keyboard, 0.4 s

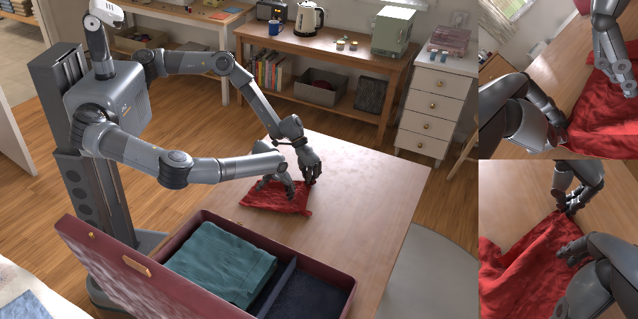R 110 1015 1105, -30 95 8, 94 28 16, 96, tips 17 -13 122, 29 106 123, 6 107 125, -18 107 121. L 251 1028 1175, 10 99 -14, -55 17 82, 0, tips 15 -39 124, 24 -51 125, 6 -46 124, -13 -47 121. Base. Camera 1054, -1 62 79, 100 2 0

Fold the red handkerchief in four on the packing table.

R> f2
